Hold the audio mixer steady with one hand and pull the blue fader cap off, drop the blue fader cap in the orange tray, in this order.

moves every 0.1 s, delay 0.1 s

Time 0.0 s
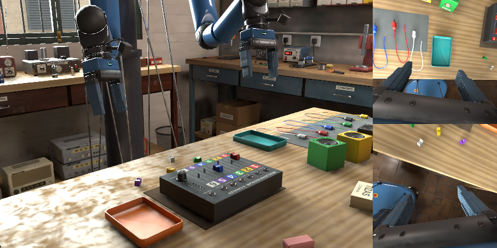C516 R454556468520595477466485407094e435522558 L554539506508596473418491443094e522514590

hold
B501496497
B504485491
B508470483
B512458476
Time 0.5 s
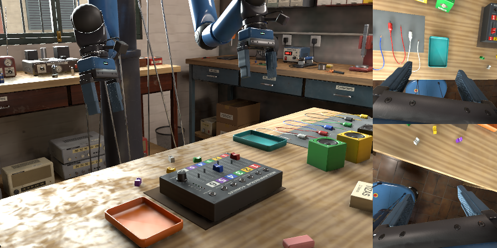C516 R448555464519595475463484408094e430522553 L550539499507596472417490446094e519514582

B514450470
B514445467
B514446468
B513452471
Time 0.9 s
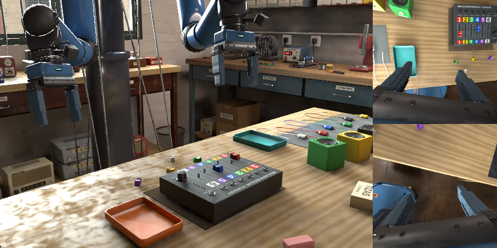C516 R423556441517595475455485412094e415522534 L527540465504596472412491454094e506514555

B510462477
B507474484
B503488492
hold
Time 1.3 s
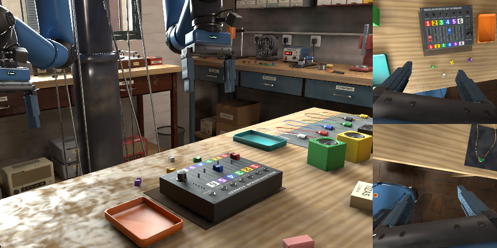C516 R408556432516595474450485415094e406522525 L514539451503596472409491458094e497514541

hold
hold
hold
hold
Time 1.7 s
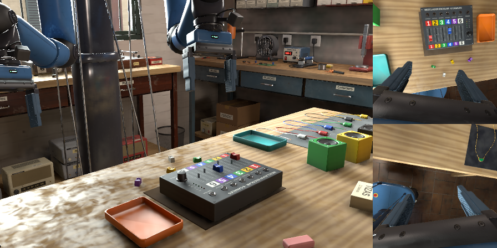C516 R410555434515595473450484415094e406522525 L515539453503596472410490458094e498514541

R512502496498490501460 L501503493498491503460
R528502496494479503460 L505506490496481507460
R541501496491471505460 L509509488494473510460
R550502495489466507500 L511510486493468513500
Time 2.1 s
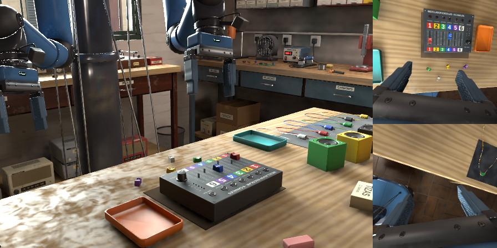C516 R420556431519594471476476406081e404522525 L516542448502594467425480438094e498513541

R553503493487463507460 L511511484492466514500
R552503493487462507460 L509511482492466515460
R551503492487463508463 L508512483493467516460
R551503492486464509500 L509512483493467517460
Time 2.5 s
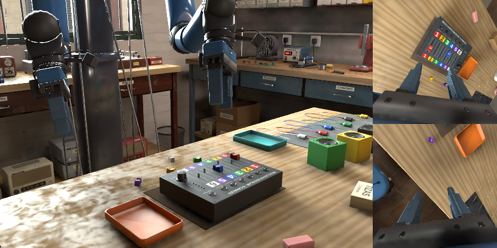C516 R443558428525590465533458415044e402523522 L521547441500590457472459413054e500513541

R552503493485464509500 L510512483493467518460
R553503494484464509500 L510512484493468519460
R553503493483464510500 L510512485493468520460
R552503493483465511500 L509512485494469521472
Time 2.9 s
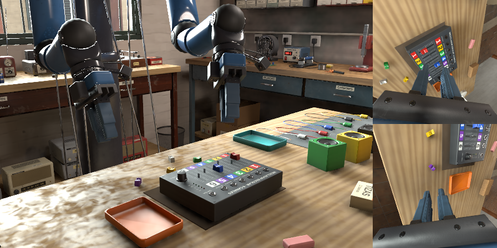C516 R467560425532586460577452458017e404523514 L525553433498585447530450418014e502512540

R552503493483466511500 L509512484494470521500
R552503493482466512500 L509512484494470522500
R551503493481467512500 L508513485494470523500
R552503493480467513500 L508513485494471524500
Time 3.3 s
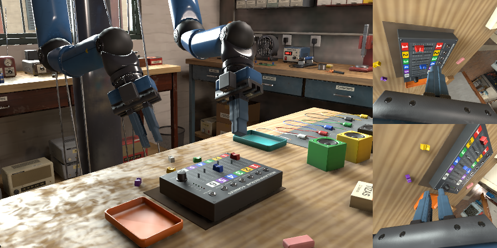C516 R487561423537581456592462508017e410523508 L529558427496580440572461443000e504511538

R552503493480468513500 L509513485494472525500
R550503493480470513500 L509512486495474525500
R541503494483475511500 L507510489496479520500
R529502496488482508500 L505507492497485514500
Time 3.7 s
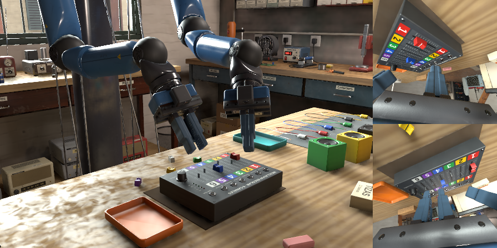C516 R511563419544575451579493561017e423520499 L533564420494572431599493485000e508508534

R514500498493491504500 L502504496499492508500
hold
R499499500500500500500
L499499501
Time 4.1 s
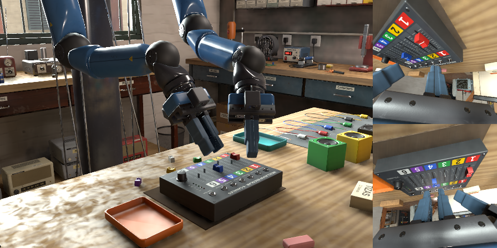C516 R515563419545574450574500567017e425519498 L534565419494571430600500492000e508507533

hold
hold
R503504497 L500507497
R506508494 L500514495
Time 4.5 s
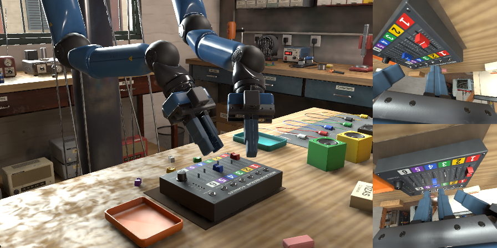C516 R515564418545574450574500567017e426519497 L534566418494571430600500492000e508507532

R507510494 L500515495499500500500
R506511495 L500512496
R504510497 L500509499
R501509498 L500507500
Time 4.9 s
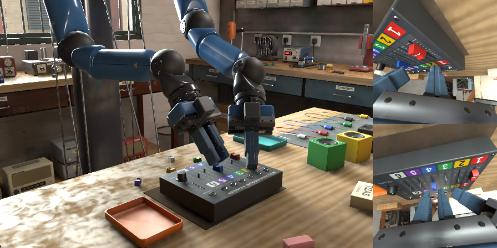C516 R518568416545574450574500567017e429518495 L534571417494570429600500492000e510504529

R501507499
R501506498
R501504498
hold
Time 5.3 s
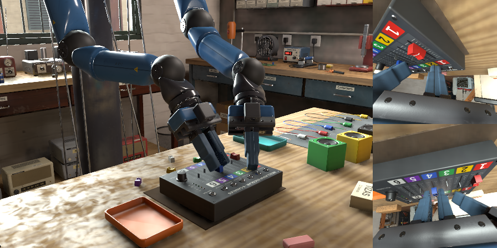C516 R518571416545574450574500567017e429518494 L534571416494570428600499492000e510504528

L499508503
hold
hold
hold
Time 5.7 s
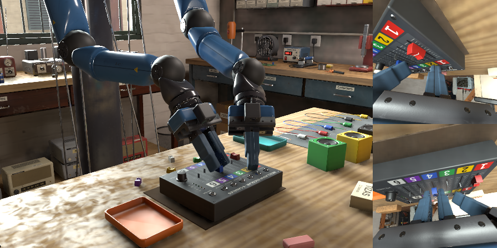C516 R518571416545574450574500567017e429518494 L534571416495569428600499492000e510504528

R501501499
R502502499
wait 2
R500500499
hold
R500501499500500500483
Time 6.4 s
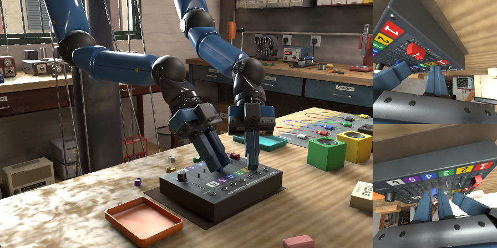C516 R518571416545574450574500567017e429518494 L534571416495569428600499492000e510504528

hold
hold
hold
hold
hold
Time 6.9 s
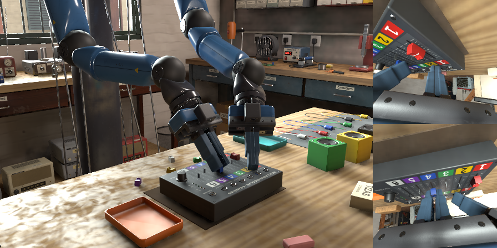C516 R518571416546574450574500567010e429518494 L534571416495569428600499492000e510504528

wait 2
R500499498
R500496498
R500492498
R501486498
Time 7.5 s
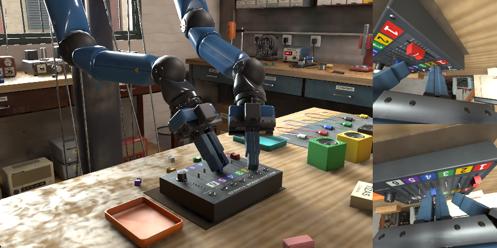C516 R518571416545574451574499567009e429518494 L534571416495569428600499492000e510504528

R501482498
R499483499
R500490500
hold
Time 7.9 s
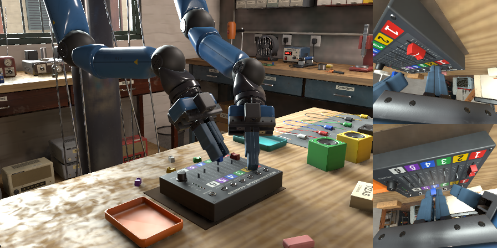C516 R518564416545574450574500567009e429518495 L534571416495569428600499492000e510504528

hold
hold
hold
R492498490500501500500 L498494506503498501500
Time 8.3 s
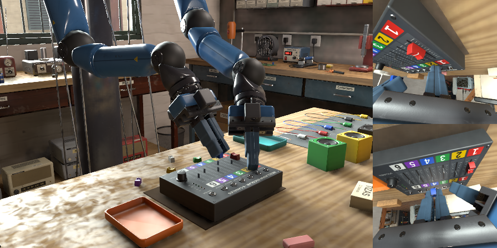C516 R518563416545574450574500567009e429518495 L534571416494569428600499492000e510504528

R482495481500502500500 L497480511503495501500
R474495475500503500500 L496469518502493500500
R469495471500505500500 L493470529502492499500
R466496469500505500500 L493477530502492499500
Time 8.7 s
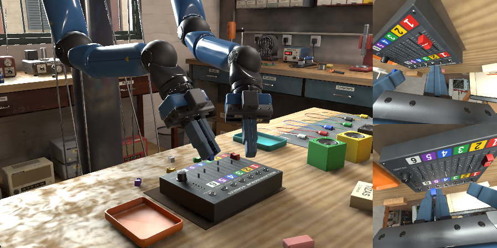C516 R510562407543574449577500564009e426518492 L533562423500572431600500500000e504512540

R465500469499505501500 L494486525501494500500
R466506468499505501500 L497494514
R468512467500505500500
R470520470500504500500
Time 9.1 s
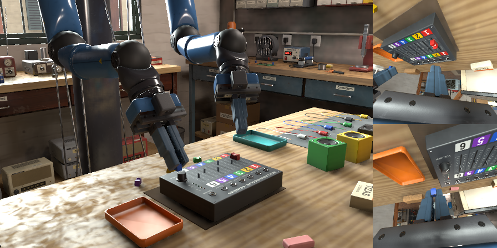C516 R496562395540574445581500559009e424518490 L530557432505573432600500507000e501516547

R473526474500504500500 L500500500
R481527483500504500500
R489525492499504500500 L499499501500499500500
R495520497
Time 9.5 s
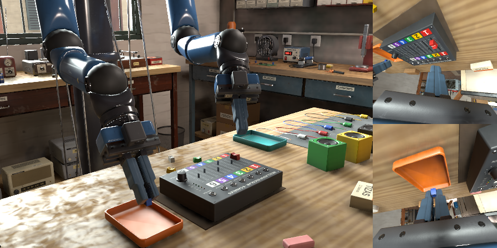C516 R484574383536574443585500553009e423516484 L530557431505573432600500507000e501516547

R498514499
R500507500500501500500
hold
L500500500
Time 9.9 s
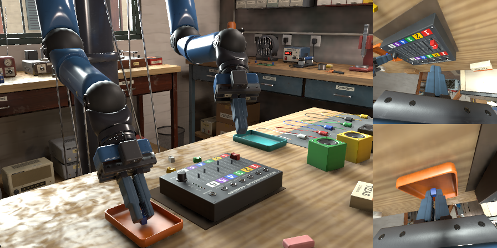C516 R483580382535573442586500551009e423516483 L530557431505573432600500507000e501516547

hold
hold
hold
R500499501
hold
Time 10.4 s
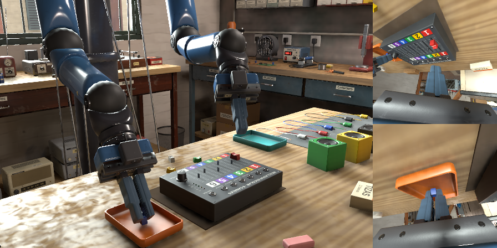C516 R483579383535573442586500551009e423516483 L530557431505573432600500507000e501516547

hold
R499499500500500500525 L500497503500500500540
L499494505500500500540
L499493506500500500540
R500499501 L499494506500500500540
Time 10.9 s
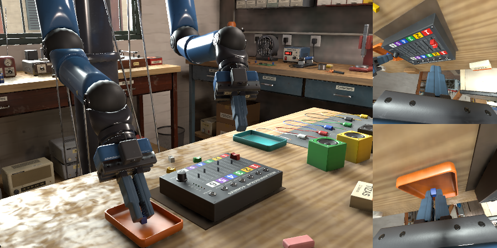C516 R483579383535573442586500551009e423516483 L530555433505573432600500507000e501516548

R500495501 L500495505500500500540
R500489501 L500496504500500500540
R498478504 L500497502500500500540
R495468509 L500500501500500500540
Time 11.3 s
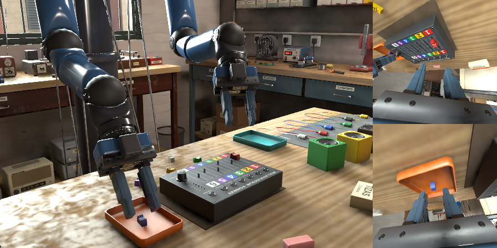C516 R483574383535573442586500551034e422517485 L530553435505573432600500507054e500517550

R492465513 L500500500500500500540
R490468516
R491475515
R493483511
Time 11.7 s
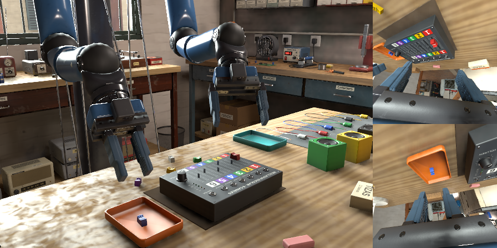C516 R479560390535573442586500551034e417520493 L530553435505573432600500507094e500517550

R497492505
L500500500
R500500500
hold
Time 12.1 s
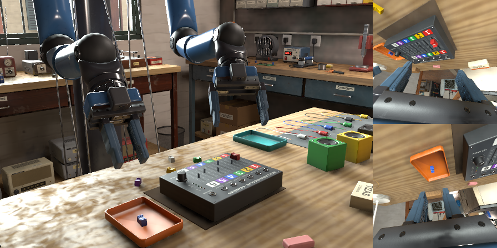C516 R478558391535573442586500551034e417520494 L530553435505573432600500507094e500517550

hold
hold
L500499501
hold
hold
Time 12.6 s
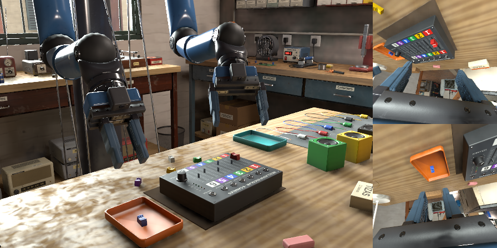C516 R478558391535573442586500551034e417520494 L530553435505573432600500507094e500517550

hold
hold
hold
hold
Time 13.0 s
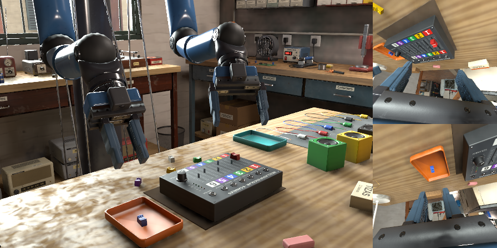C516 R478558391535573442586500551034e417520494 L530553435505573432600500507094e500517550

hold
hold
hold
hold
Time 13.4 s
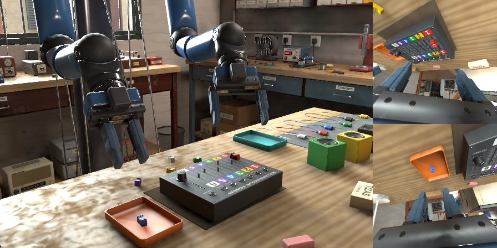C516 R478558391535573442586500551034e417520494 L530553435505573432600500507094e500517550

done
